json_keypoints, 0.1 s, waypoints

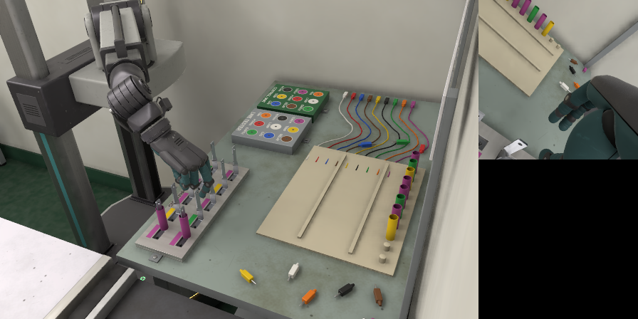R 517 -382 927, 2 -4 -100, 100 0 2, 32, tips 15 24 122, 24 71 123, 6 71 123, -9 31 76, -18 32 67. Base. Camera 981 -986 1517, -41 71 -57, 89 45 -7
{"arm": {"points": [515.0, -377.6, 1046.8, 491.2, -382.0, 926.4, 543.7, -381.7, 927.4], "thumb": [14.7, 23.9, 122.1], "index": [24.0, 71.3, 123.2], "middle": [5.8, 71.3, 123.3], "ring": [-8.9, 30.8, 76.4], "little": [-18.0, 31.9, 67.0]}, "base": [0.0, 0.0, 0.000]}

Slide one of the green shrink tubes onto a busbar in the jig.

{"arm": {"points": [561.6, -351.5, 1046.9, 539.3, -357.0, 926.2, 591.8, -356.7, 927.9], "thumb": [14.8, 23.6, 122.2], "index": [24.0, 71.1, 123.3], "middle": [5.8, 71.4, 123.3], "ring": [-9.0, 30.9, 76.7], "little": [-17.7, 32.1, 68.2]}, "base": [-0.6, 1.0, 0.000]}
